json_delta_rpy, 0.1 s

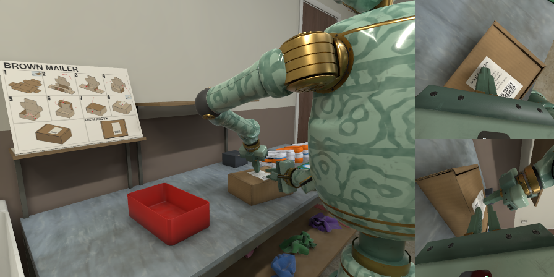R 398 35 118, 98 -4 -18, 18 1 98, 14. L 513 7 100, 21 -38 -90, -88 -48 0, 0. Base. Camera -324 652 422, 89 -43 -17, -44 -90 -2

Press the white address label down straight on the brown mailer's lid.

{"right": {"position": {"x": -5.8, "y": -2.5, "z": 1.8}, "rotation": {"roll": 0.0, "pitch": 0.1, "yaw": 0.5}}, "left": {"position": {"x": -6.4, "y": -0.7, "z": 4.0}}}
